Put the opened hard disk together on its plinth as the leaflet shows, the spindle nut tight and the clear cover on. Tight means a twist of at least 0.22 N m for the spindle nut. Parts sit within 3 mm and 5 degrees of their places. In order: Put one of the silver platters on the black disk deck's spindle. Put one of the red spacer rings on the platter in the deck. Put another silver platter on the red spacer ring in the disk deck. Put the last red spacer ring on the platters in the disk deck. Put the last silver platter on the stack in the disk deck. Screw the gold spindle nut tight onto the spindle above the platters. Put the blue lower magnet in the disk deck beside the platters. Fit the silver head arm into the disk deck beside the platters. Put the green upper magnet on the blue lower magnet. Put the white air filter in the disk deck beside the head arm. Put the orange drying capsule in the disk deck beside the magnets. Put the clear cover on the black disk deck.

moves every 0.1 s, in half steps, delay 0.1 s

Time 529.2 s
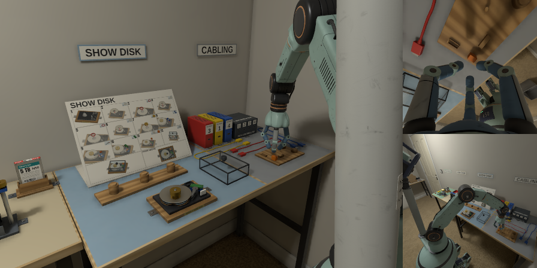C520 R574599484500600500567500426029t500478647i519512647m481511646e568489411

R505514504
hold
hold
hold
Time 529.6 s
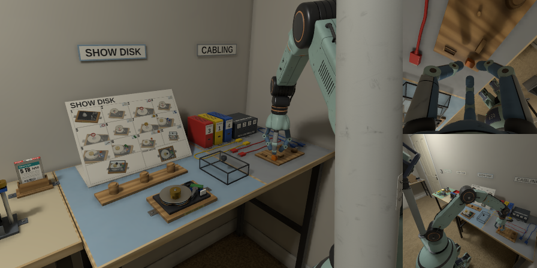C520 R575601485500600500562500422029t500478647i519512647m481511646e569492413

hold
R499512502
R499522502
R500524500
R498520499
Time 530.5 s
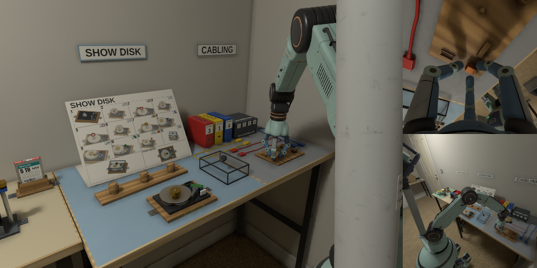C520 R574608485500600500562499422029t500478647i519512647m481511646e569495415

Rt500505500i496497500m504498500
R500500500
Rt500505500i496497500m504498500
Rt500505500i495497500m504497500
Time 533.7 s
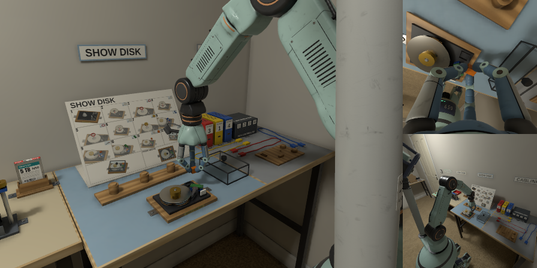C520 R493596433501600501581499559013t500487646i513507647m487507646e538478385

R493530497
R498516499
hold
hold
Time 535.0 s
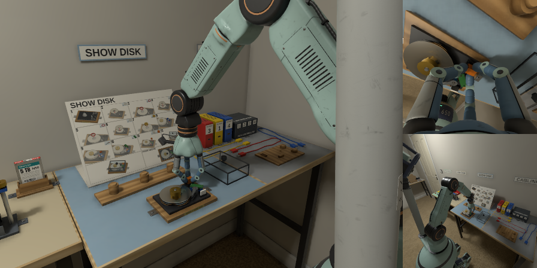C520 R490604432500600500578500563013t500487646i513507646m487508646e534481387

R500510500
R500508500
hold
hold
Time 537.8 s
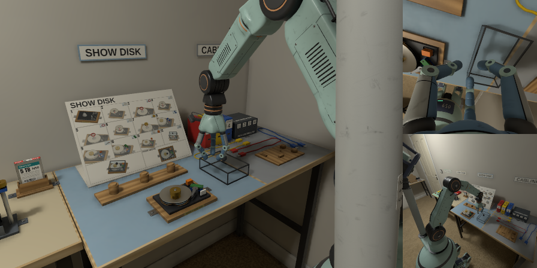C520 R512592453499600500592501539034t500475646i521513646m479513646e546479391

R537508538501516498500
R518516518501510498500
R508514506
hold
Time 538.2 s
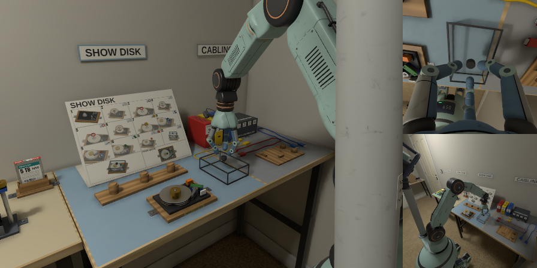C520 R521593462500600500596500527034t500475646i521513646m479513646e548482396

hold
R498498499
hold
hold
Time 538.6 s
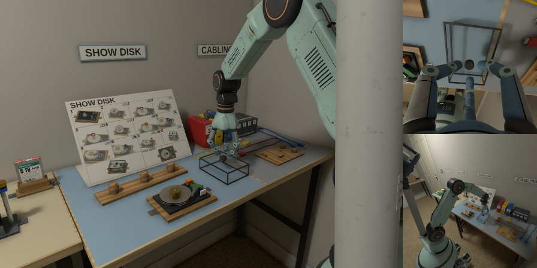C520 R521593463500600500596500527034t500475646i521513646m478513646e548482397

hold
R500510500499500502500
R498520499
R498522499
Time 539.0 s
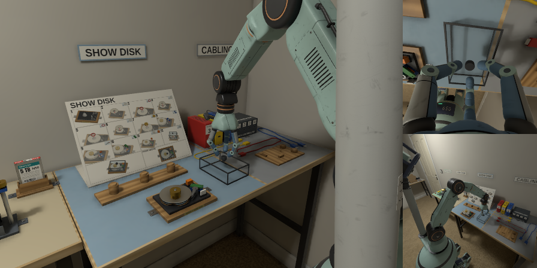C520 R521595462500600500596501527034t500475646i521513646m478513646e548483398

R500520500
R500518500
R500514500
R500508500
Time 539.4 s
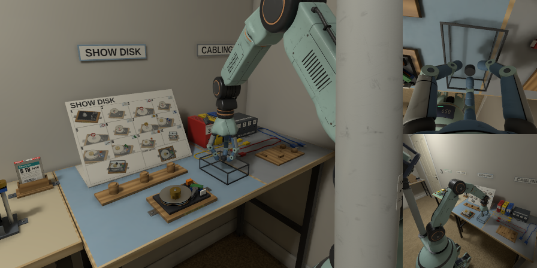C520 R521599463500600500596501527034t500475646i521513646m478513646e547484399

hold
hold
Rt500504500i497498500m503498500
hold
Rt500504500i497498500
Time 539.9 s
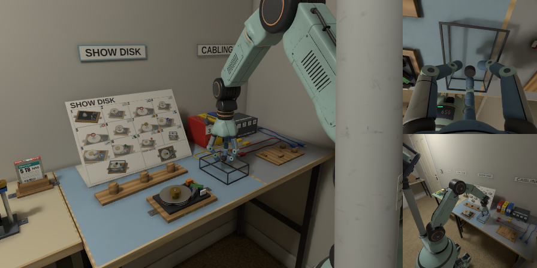C520 R521600463499600500596501527031t500477646i520512646m480512646e547484399

Rt500504500i497498500m503498500
Rt500504500i497498500m503498500
Rt500504500i497498500m503498500
Rt500504500i496498500m503498500
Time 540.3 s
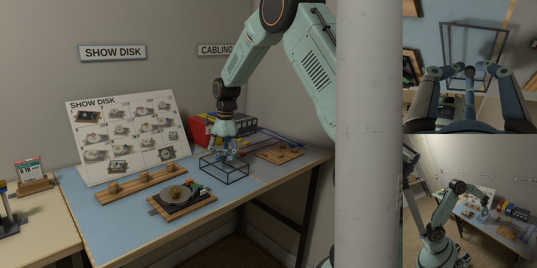C520 R521600463499600500596501527023t500482646i517510646m483510646e547484399

Rt500500501i496498500m504498500
Rt500501500i499499500m501500500
Rt500506497i494496496m507496496
Rt500511495i488493493m513493493
Rt500513493i484491491m516491491
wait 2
R500486500
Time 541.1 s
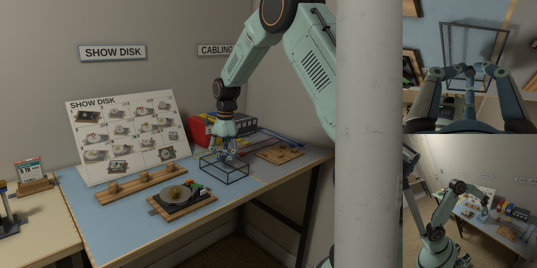C520 R521600463499600500596501527016t500485646i514508646m485509646e547484399

R499472497502494501500
R492456489502478501500
R481448475500458500500
R463454451500438500500
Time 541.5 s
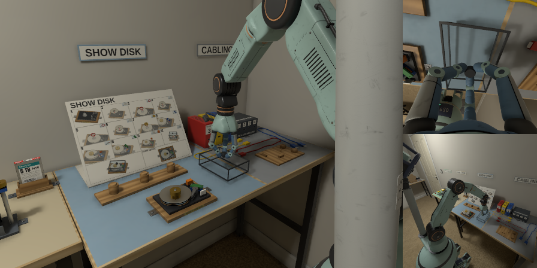C520 R520593461499600501593501538016t500485646i514508646m485509646e548480394

R445468429500424500500
R431474412500416500500
R425476402500414500500
R424476399498414499500
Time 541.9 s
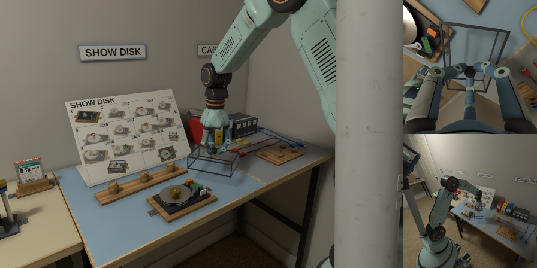C520 R509586447499600501563500578016t500485646i514508646m485509646e547475386

R422478398498414499500
R429484408500418500500
R439492420499426502500
R455508441497448501500
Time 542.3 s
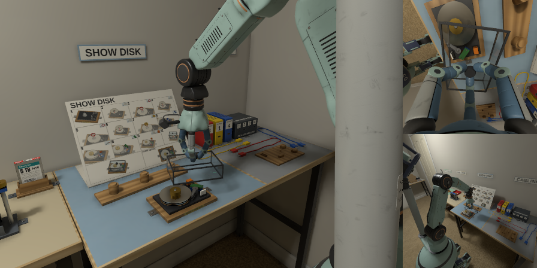C520 R493582426499600501503499600016t500485646i514508646m485509646e544471376

R472526462498472499500
R485534480500488500500
R493532492499496502500
R498516499t500511495m515490491
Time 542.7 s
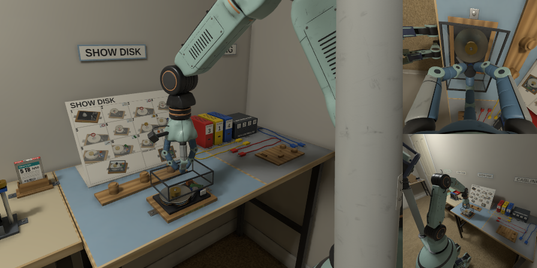C520 R486587416499600501476499597016t500485646i514508646m485509646e540472375

hold
hold
R500500500
hold
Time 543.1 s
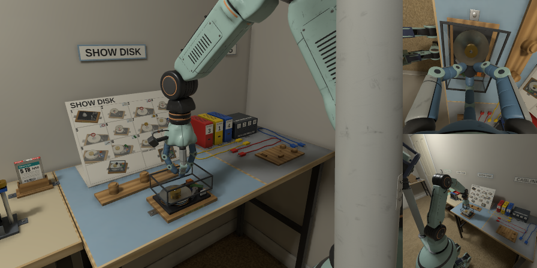C520 R486589416499600500476500597016t500485646i513508646m485508646e540472375

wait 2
R502500501
R503504504500496500500
R503508504
R500510500
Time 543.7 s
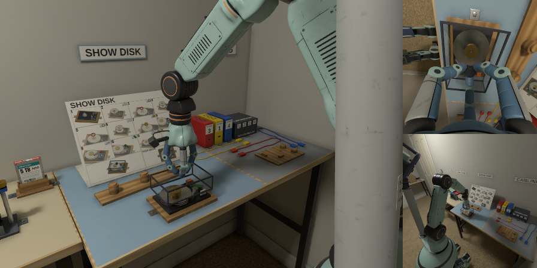C520 R486589416499600500475500597016t500485646i513508646m485508646e540473375

R500510500
R500510500
R500510500
R500510500
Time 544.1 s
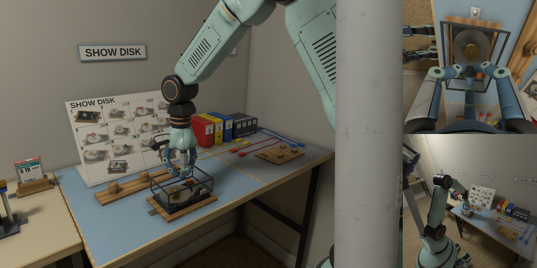C520 R486592417499600500475500597016t500485646i513508646m485508646e539473376

R498510499
R498510499
R500510500
R501510498
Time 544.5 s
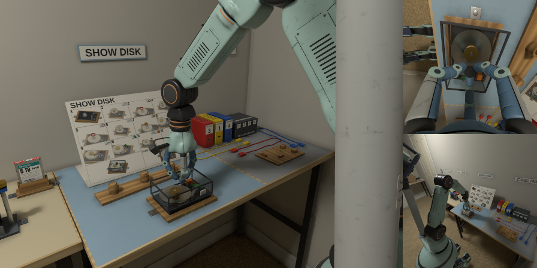C520 R486595417499600500475500597016t500485646i513508646m485508646e537475377

R500510500
R500510500
R500508500
hold
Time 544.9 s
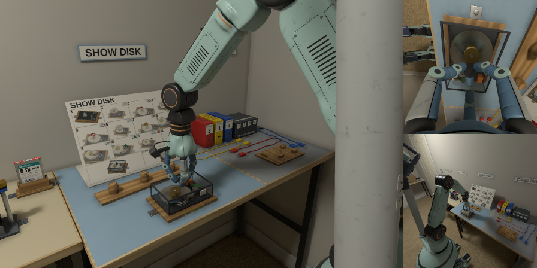C520 R486597417499600500475500597016t500485646i514508646m485508646e536475378

hold
Rt500508496i490494494m511494494
Rt500502499i497498499m503498499
Rt500499500i501501500m499500500
Rt500497500i503502500m497501500
Rt500494500i504502500m496502500
Rt500491500i507504500m492504500
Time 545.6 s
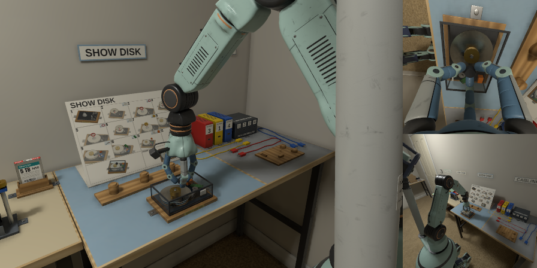C520 R486597416499600500475500597023t500481646i517510646m482510646e536475378

Rm495503500
Rt500494500
Rt500498500
hold
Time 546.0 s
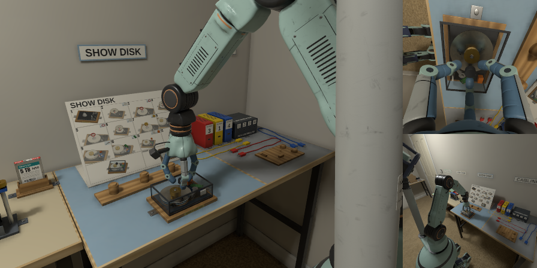C520 R486597416499600500475500597036t500473646i522513646m477513646e536475378

Rt500503499i497498499m503499499
Rt500507498i491495497m509496497
Rt500511496i486492494m513493494
Rt500498501i503502501m497502501
Ri508504503m493504503
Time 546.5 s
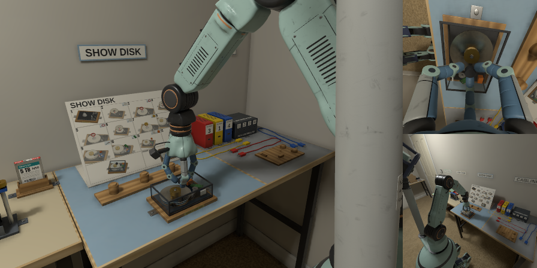C520 R486597417499600500475500597020t500481643i515509644m485509643e536475378

R500496500i509505504m492505504
R500482500i504502501m497502501
R500464500i501500500m499500500
R504442495
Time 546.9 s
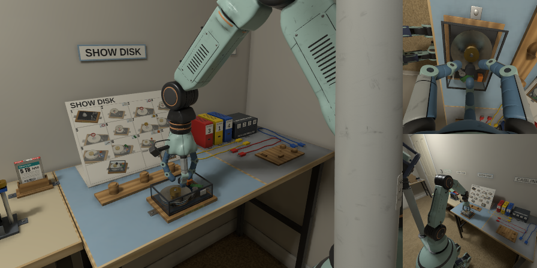C520 R486593417499600500475500597036t500474646i523513647m477513646e538474377

R509420491t500492500i506504500m494503500
R515402487t500488500i510506500m490506500
R518394486
R518404486
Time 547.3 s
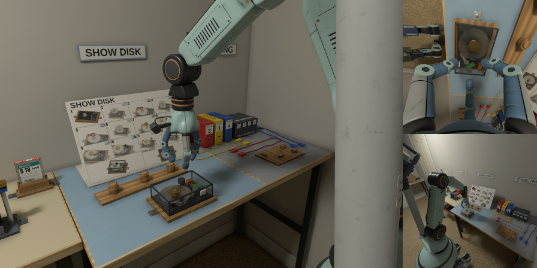C520 R488576414498600500475499597053t500465646i530517647m471517647e546469371

R515424487
R511446492499500497500
R506466496
R503486499
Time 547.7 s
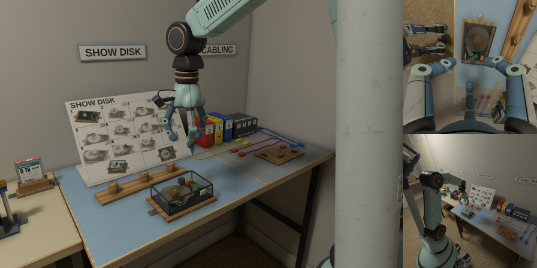C520 R491561412499600500475500597060t500462646i533519647m467519647e554464364

hold
hold
hold
hold
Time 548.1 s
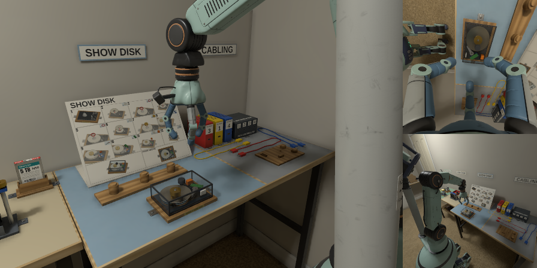C520 R492560412499600500475500597060t500462646i533519647m467519647e555464363

hold
hold
hold
hold
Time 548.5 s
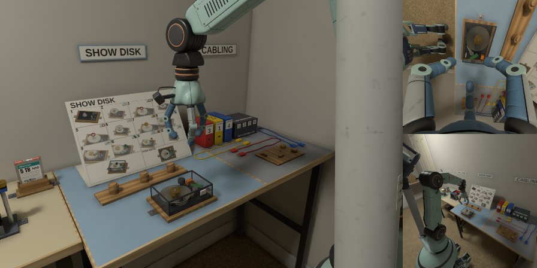C520 R492560412499600500475500597060t500462646i533519647m467519647e555464363

done
